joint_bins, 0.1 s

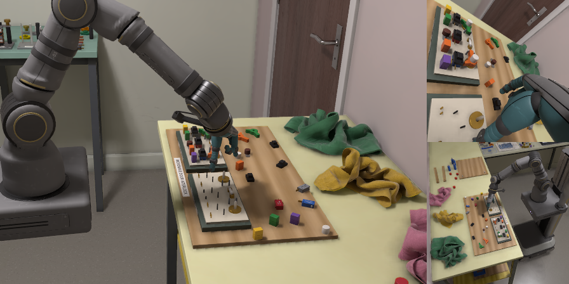R joints -9 20 -25 113 62 44 -100, 491 -10 80, 0 0 -100, 76 66 0, 61, tips 13 -10 103, 13 89 104, 5 37 62. Torso joints 508. Base. Camera 169 -1134 676, 23 88 -43, 97 -23 4

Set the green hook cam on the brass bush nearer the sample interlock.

117 132 123 122 129 128 135 127 128 131 128 128 125 128 128 128 128 128 128 128 128
